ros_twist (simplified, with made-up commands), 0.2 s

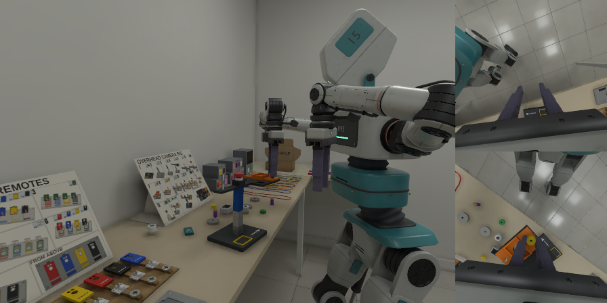R 390 -59 219, 2 3 -100, 2 100 3, 23. L 321 221 238, -1 0 -100, 66 75 0, 45. Base. Camera 658 953 429, -9 -99 -12, -100 9 0

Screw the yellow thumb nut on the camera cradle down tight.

right_twist: {linear: {x: 0.000, y: 0.000, z: 0.000}, angular: {x: 0.03, y: 0.09, z: -2.02}}
right_gripper: {position: 0.000}
left_twist: {linear: {x: 0.000, y: 0.000, z: 0.000}, angular: {x: 0.00, y: 0.00, z: 0.00}}
left_gripper: {position: 0.045}
cmd_vel: {linear: {x: 0.000, y: 0.000}, angular: {z: 0.00}}
